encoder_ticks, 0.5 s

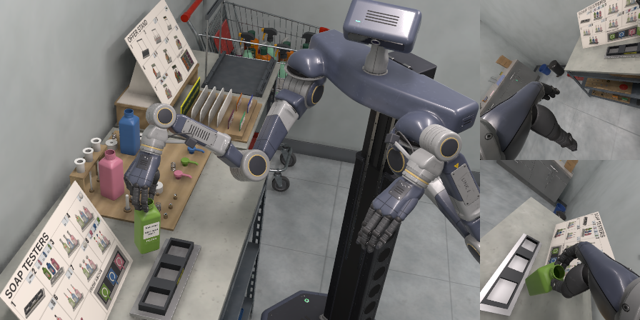R joints -14 64 38 70 -8 -98 -49, 642 -182 222, 1 0 -100, 85 53 1, 24, tips 15 26 124, 23 66 126, 6 64 125, -10 43 56, -22 42 51. L joints 79 81 -31 116 87 -115 26, 353 353 379, -1 0 -100, -100 0 1, 96, tips 15 12 123, 21 -106 124, 4 -106 125, -13 -107 122, -28 -104 102. Torso joints 635. Base. Camera 1286 966 1286, -52 -63 -57, -79 60 6
1883,2779,2478,2842,1960,931,1496,24,15,26,124,23,66,126,6,64,125,-10,43,56,-22,42,51,2952,2975,1698,3365,3039,737,2342,96,15,12,123,21,-106,124,4,-106,125,-13,-107,122,-28,-104,102,635,0,0,2048

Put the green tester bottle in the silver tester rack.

1881,2775,2480,2863,1963,916,1491,10,16,45,119,22,53,122,6,56,122,-10,44,56,-21,42,51,2958,2980,1712,3376,3055,730,2353,96,15,12,123,21,-106,124,4,-106,125,-13,-107,122,-28,-104,102,635,48,26,2047
